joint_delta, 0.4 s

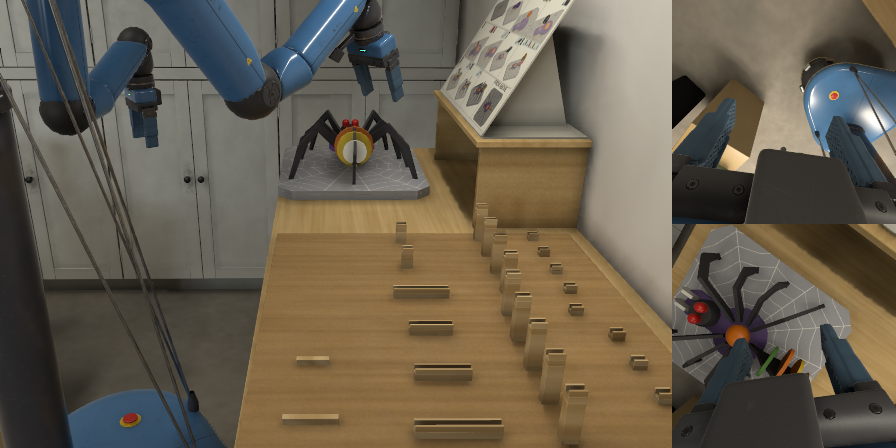R joints -18 31 94 -1 -102 4, 642 -41 208, 38 10 -92, 24 -97 -1, 71. L joints 47 -10 123 0 -112 -47, 270 420 56, 0 1 -100, 0 -100 -1, 94. Torso joints 690. Base. Camera -185 -1131 470, 51 77 -38, 84 -55 1

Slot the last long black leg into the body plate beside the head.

R585438649507398494523 B500500500
